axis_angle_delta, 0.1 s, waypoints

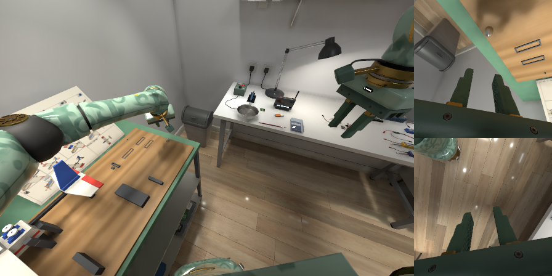R 366 -392 323, 0 0 -100, 100 0 0, 32. L 679 128 139, 48 13 -87, -26 97 0, 31. Base. Head -8 46. Camera 151 -11 562, 69 -10 -72, -14 -99 0

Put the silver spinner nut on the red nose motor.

right position: 0.0 0.0 0.0; rotation: 0.28 0.00 0.96 0.6
left position: 0.0 -0.1 -2.8; rotation: -0.39 -0.77 0.50 0.6
base: 0.0 0.0 -0.1
